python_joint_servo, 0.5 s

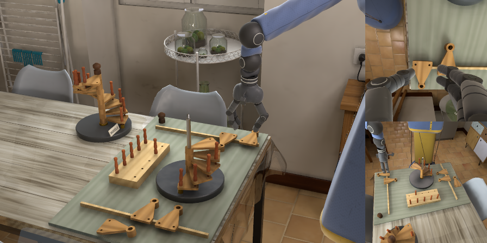R joints 111 52 -125 119 -69 -1 141, 665 -342 859, 6 -4 -100, 97 22 5, 52, tips 0 -38 177, 15 36 179, -15 36 178. Torso joints 651. Base. Camera -166 1087 1735, 55 -69 -46, -79 -61 -3
arm.servo_j([1.946, 0.904, -2.174, 2.073, -1.212, -0.016, 2.457])
arm.gripper.move(0.052)
arm.move_thumb(0.000, -0.038, 0.177)
arm.move_index(0.015, 0.036, 0.179)
arm.move_middle(-0.015, 0.036, 0.178)
torso.move(0.651)
base.move(0.000, 0.000, 0.000)

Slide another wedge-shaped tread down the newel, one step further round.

arm.servo_j([1.907, 0.961, -2.215, 1.999, -1.192, -0.070, 2.481])
torso.move(0.650)
